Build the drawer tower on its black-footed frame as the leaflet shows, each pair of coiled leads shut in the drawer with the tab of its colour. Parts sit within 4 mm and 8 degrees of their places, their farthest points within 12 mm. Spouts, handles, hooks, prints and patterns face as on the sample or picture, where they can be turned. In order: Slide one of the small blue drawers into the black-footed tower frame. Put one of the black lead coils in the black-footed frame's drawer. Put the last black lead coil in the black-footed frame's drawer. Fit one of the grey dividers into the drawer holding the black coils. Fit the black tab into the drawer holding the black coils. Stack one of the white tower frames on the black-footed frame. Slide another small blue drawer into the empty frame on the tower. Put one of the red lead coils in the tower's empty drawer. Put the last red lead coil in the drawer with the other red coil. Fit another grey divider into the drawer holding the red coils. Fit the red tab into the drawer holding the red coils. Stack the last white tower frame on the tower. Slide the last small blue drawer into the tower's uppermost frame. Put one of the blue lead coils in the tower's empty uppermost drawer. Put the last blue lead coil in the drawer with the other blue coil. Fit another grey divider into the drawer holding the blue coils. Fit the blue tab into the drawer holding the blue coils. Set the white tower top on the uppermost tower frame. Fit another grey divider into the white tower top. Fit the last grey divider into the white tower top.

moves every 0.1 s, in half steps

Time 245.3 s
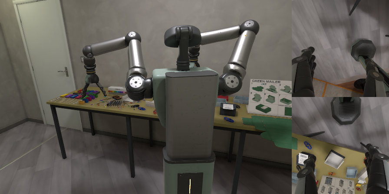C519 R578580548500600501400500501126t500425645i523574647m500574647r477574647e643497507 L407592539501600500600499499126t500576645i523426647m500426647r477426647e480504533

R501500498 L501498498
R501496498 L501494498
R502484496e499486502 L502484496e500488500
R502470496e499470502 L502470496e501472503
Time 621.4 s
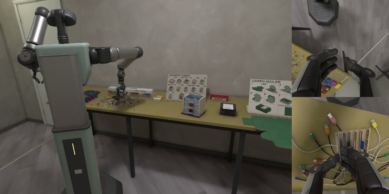C519 R430642674490599503402490515000t500491644i523505646m500506646r477506646e481531626 L272582618500600500401500483015t500517644i523485646m500484646r477485646e320456589

R496446494e511478494
R497428490499500502500e517472485
R495414491e519462484
R495410491501498503500
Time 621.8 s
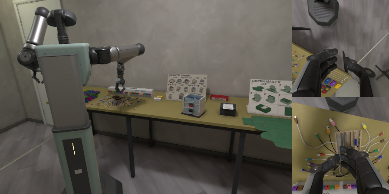C519 R430626672489599503402488515000t500491644i523505646m500506646r477506646e484525623 L272582618500600500401500483015t500517644i523485646m500484646r477485646e320456588

R495412491501498503500
R495420491
R495440491497500501500
R496458494
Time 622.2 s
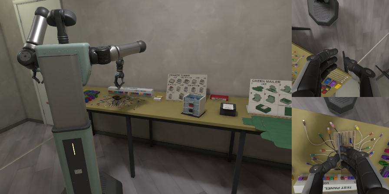C519 R429611671487599503402487514000t500491644i523505646m500506646r477506646e488519619 L272582618500600500401500483015t500517644i523485646m500484646r477485646e320456589

R497478497500500500500
hold
hold
hold
B500496497
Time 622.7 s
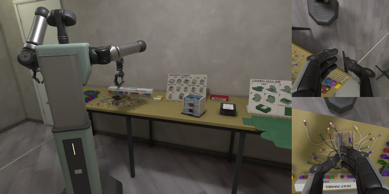C519 R429609671487599503402487514000t500491644i523505646m500506646r477506646e488518618 L272582618500600500401500483015t500517644i523485646m500484646r477485646e320456589

B500489493
B499481488
B498473482
B498465477
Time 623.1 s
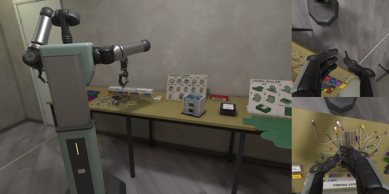C519 R443609669488599503403487519000t500491644i523505646m500506646r477506646e498518615 L284582623500600500401500488015t500517644i523485646m500484646r477485646e329456591

B498458473
B497452469
B497448466
B497444462
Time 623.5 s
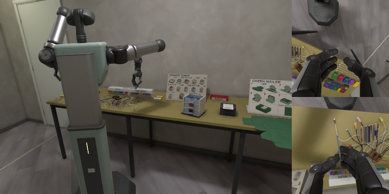C519 R478609663488599505405487528000t500491644i523505646m500506646r477506646e525518604 L315582633500600500400500497015t500517644i523485646m500484646r477485646e355456596

B496441460
B495438459
B495436458
B496436457
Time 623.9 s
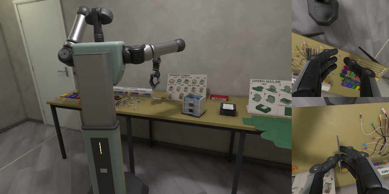C519 R521609650488599506409487540000t500491644i523505646m500506646r477506646e560518586 L355582640500600500401500510015t500517644i523485646m500484646r477485646e389456599

R499498497 B496436457
B495437458
B495440460
B496443462
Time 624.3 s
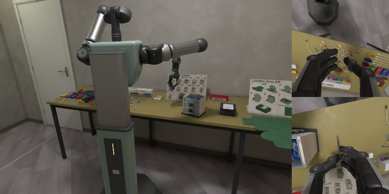C519 R561610632489599507415487551000t500491644i523505646m500506646r477506646e592518563 L396582643499600500403499522015t500517644i523485646m500484646r477485646e425456598

B497447465
B497453469
B498459472
B498466477
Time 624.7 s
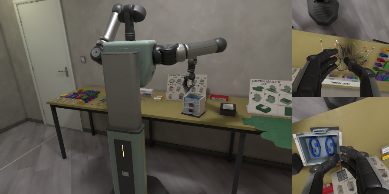C519 R589610615489599509420486558000t500491644i523505646m500506646r477506646e615518543 L426582641499600500405499531015t500517644i523485646m500484646r477485646e452456594

B499473482
B499480487
B500488492
hold
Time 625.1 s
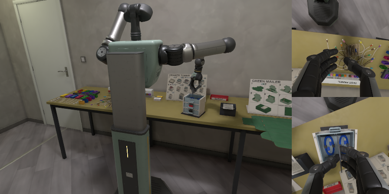C519 R600610608490599509422486561000t500491644i523505646m500506646r477506646e624518534 L437582640499600500406499534015t500517644i523485646m500484646r477485646e463456591

hold
B500500500
R499504497
R506510492
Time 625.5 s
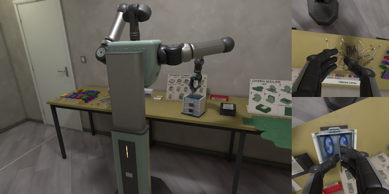C519 R599610608490599509422487561000t500491644i523505646m500506646r477506646e624519534 L436582641500600500406500534015t500517644i523485646m500484646r477485646e464456591

R508516490502502501500
R505518493
R502520494501502498500
R502518494
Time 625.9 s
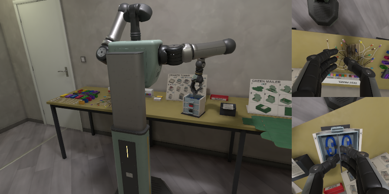C519 R601615607491599509423487562000t500491644i523505646m500506646r477506646e625520532 L437582640500600500406499535015t500517644i523485646m500484646r477485646e464456591

R502516494500502500500
R502510494
R502506496
R499500497
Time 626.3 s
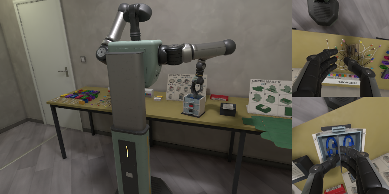C519 R602617606490599510423486563000t500491644i523505646m500506646r477506646e625522532 L436582640500600500406500534015t500517644i523485646m500484646r477485646e464456591

hold
hold
hold
R493498501
R490498503
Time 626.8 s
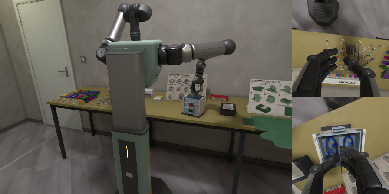C519 R601617607490599510423486562000t500491644i523505646m500506646r477506646e625522532 L436582640500600500406500534015t500517644i523485646m500484646r477485646e464456591

R488498504502498501500
R490500504
R492500503
hold
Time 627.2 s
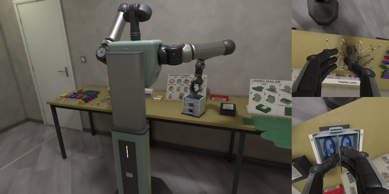C519 R600617608490599510423486562000t500491644i523505646m500506646r477506646e625522533 L436582640500600500406500534015t500517644i523485646m500484646r477485646e464456591

hold
hold
Rt500523487m500486493r500485493
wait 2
R496500498
R498504499
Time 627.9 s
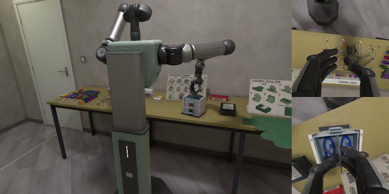C519 R600618608490599510423486562000t500491644i523505646m500506646r477506646e625522533 L436582640500600500406500535015t500517644i523485646m500484646r477485646e464456591

R498508499
R498506499
R496502498
hold
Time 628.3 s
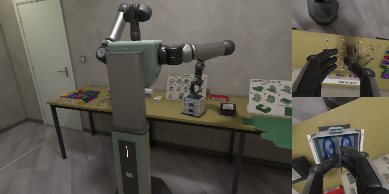C519 R600619608490599510423486562000t500491644i523505646m500506646r477506646e625523533 L436582640500600500406500535015t500517644i523485646m500484646r477485646e464456591

hold
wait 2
R498502499
R496506498
R496508498
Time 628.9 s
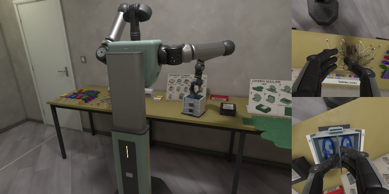C519 R600620608490599510423486562000t500491644i523505646m500506646r477506646e625523534 L436582640500600500406500534015t500517644i523485646m500484646r477485646e464456591

R496508498
hold
hold
R499504497
hold
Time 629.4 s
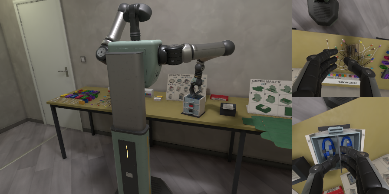C519 R600620608490599510423486562000t500491644i523505646m500506646r477506646e625523534 L436582640500600500406500535015t500517644i523485646m500484646r477485646e464456591

hold
R497508497
R497510497
hold
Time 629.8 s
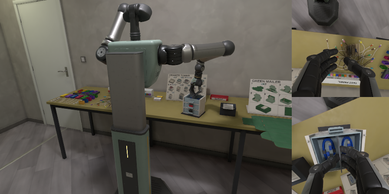C519 R600621608490599510423486562000t500491644i523505646m500506646r477506646e625524534 L436582640500600500406500534015t500517644i523485646m500484646r477485646e464456591

hold
hold
hold
hold
R496510498
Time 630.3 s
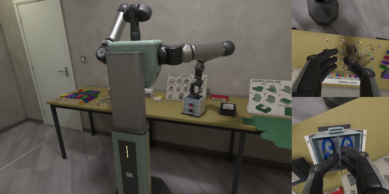C519 R600622608490599510423486562000t500491644i523505646m500506646r477506646e625524534 L436582640500600500406500534015t500517644i523485646m500484646r477485646e464456591

R496518498
R494522498
R494522498
R495518496
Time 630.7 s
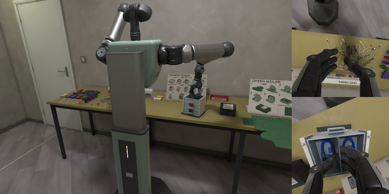C519 R599626608490599510423486562000t500491644i523505646m500506646r477506646e625526535 L436582640500600500406500535015t500517644i523485646m500484646r477485646e464456591

R495514496
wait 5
Rt500512494i500493497m500493497r500492496
R496500498t500499500i500499500m500499500r500499500
Ri500501500m500501500r500501500
R497498497
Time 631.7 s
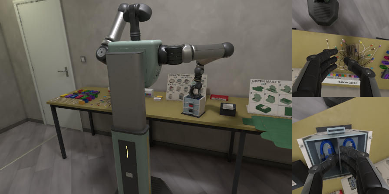C519 R599627608490599510423486562000t500489644i523507647m500507646r477507646e625526535 L436582640500600500406500534015t500517644i523485646m500484646r477485646e464456591

Rt500500499i500501500m500501500r500501500
R498496499t500499500i500501500m500501500r500501500
R498488499t500495500i500505500m500505500r500505500
R496478498t500492501i500508500m500508500r500508500e499484502
R493466495499498497500t500494501
